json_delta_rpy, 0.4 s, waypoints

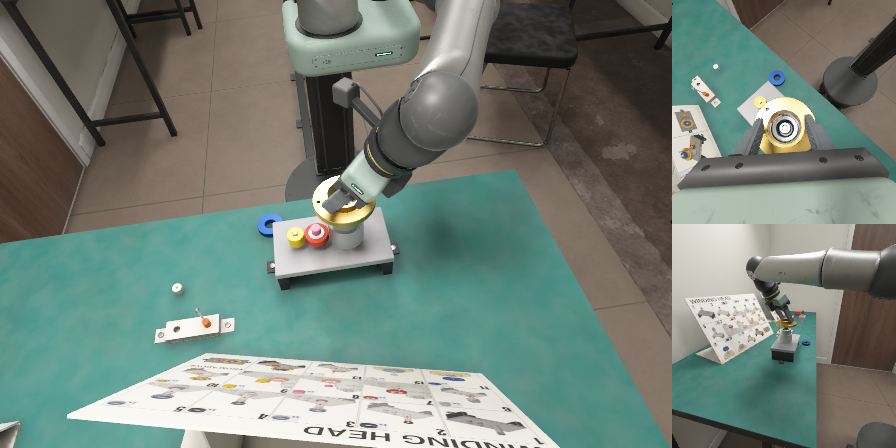R 640 -56 180, -36 -42 -83, -76 65 0, 57. Base. Camera 1053 -98 643, -61 4 -80, 14 99 -6

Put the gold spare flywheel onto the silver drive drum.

{"arm": {"position": {"x": -0.1, "y": -0.1, "z": -11.0}, "rotation": {"roll": -0.1, "pitch": 0.0, "yaw": 0.1}, "grip": 0.43}, "base": {"forward": 0.0, "left": 0.1, "turn_left": 0.0}}
